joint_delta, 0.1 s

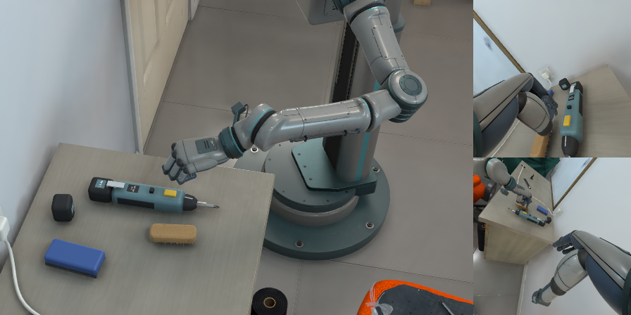R joints 151 18 69 104 106 62 -156, 416 119 294, 0 0 -100, 78 63 0, 93, tips 15 -10 122, 21 103 119, 4 105 123, -13 105 119, -28 101 98. L joints 155 111 36 96 76 45 158, 561 514 100, 43 -10 -90, -90 -2 -43, 0, tips 22 -45 80, 18 -50 119, 6 -37 87, -9 -31 78, -20 -32 71. Torso joints 656. Camera 761 1555 1326, -20 -64 -74, -96 28 3

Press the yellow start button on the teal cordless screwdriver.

R500500500499500501499500 L479484473484544444497500t499500500i500501500m500500499r500500499l500500500
